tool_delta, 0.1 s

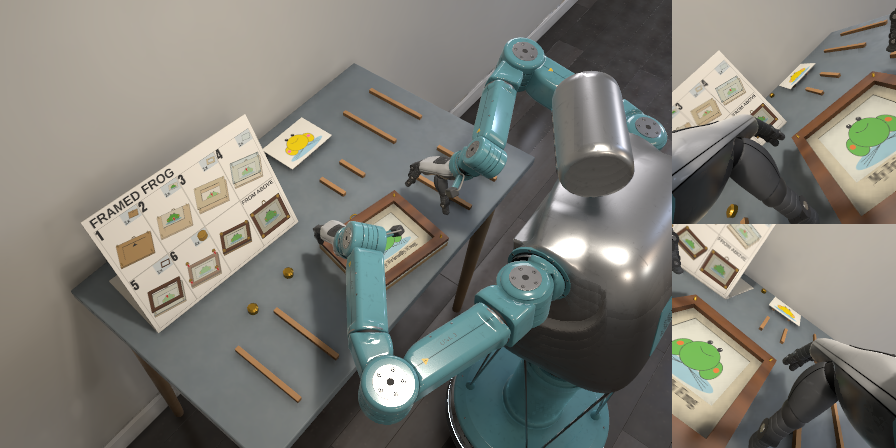R 207 1144 938, -6 100 -6, -64 0 77, 96, tips 15 -12 123, 24 105 125, 6 105 125. L 0 1141 768, 6 100 5, 64 0 -77, 96, tips 15 12 123, 24 -106 124, 7 -106 125. Base. Camera 1234, -1 80 60, 100 1 0

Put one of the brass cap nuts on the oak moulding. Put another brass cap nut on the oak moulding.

Rt500501500i500502499m500501500 Lt500500500i499500500m500500500 B500501502
